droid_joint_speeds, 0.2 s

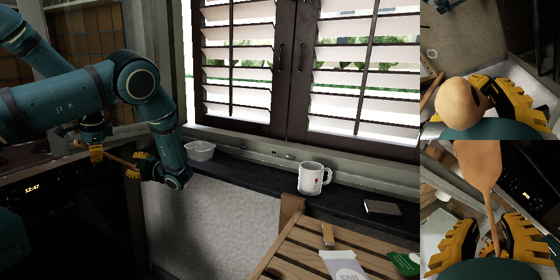R joints 18 62 -6 93 68 79 152, 554 -126 79, 9 99 -8, -65 0 -76, 33. L joints -69 60 -48 108 23 40 -20, 466 -56 132, 7 15 -99, 56 81 17, 0. Torso joints 105. Camera -41 -759 454, 82 47 -33, 49 -87 -2

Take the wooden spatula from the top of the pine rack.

[-0.02, 0.01, 0.01, 0.01, 0.02, -0.02, 0.00, 0.66, 0.00, 0.00, 0.00, 0.00, 0.00, 0.00, 0.00, 1.00, 0.000]
